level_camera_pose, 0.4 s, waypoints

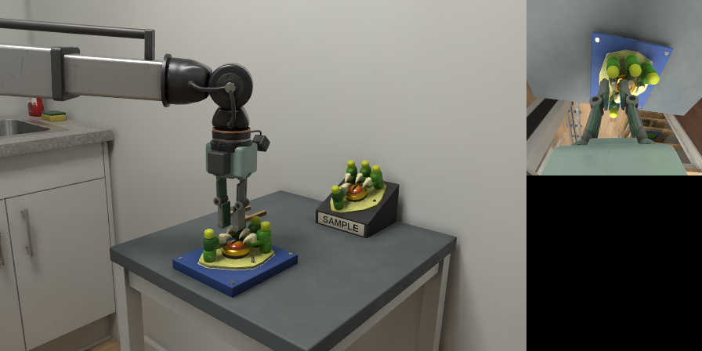R -51 291 769, -1 100 0, 87 1 -49, 17. Base. Camera 366, 0 27 96, 100 -1 0
R487573442499600500587501451017 B500500500

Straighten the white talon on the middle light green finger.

R493569439500600500576500435023
